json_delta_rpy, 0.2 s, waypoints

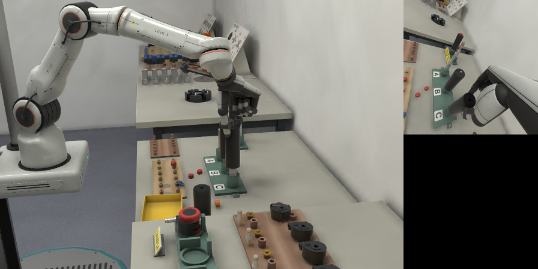R 682 -149 214, 0 0 -100, 66 75 0, 24, tips 21 35 176, 22 96 178, 9 64 89, -14 61 79, -31 60 72. Base. Camera 425 -1483 701, 11 93 -35, 99 -13 -3

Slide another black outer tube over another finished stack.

{"arm": {"position": {"x": 0.0, "y": -0.6, "z": 0.0}, "grip": 0.06, "thumb": {"thumb_x": 4.0, "thumb_y": 25.0, "thumb_z": -6.0}, "index": {"index_x": 3.0, "index_y": -24.0, "index_z": -7.0}, "middle": {"middle_x": 0.0, "middle_y": 0.1, "middle_z": 0.0}, "ring": {"ring_x": -0.2, "ring_y": 0.3, "ring_z": -0.4}, "little": {"little_x": 1.0, "little_y": -0.8, "little_z": -0.1}}}
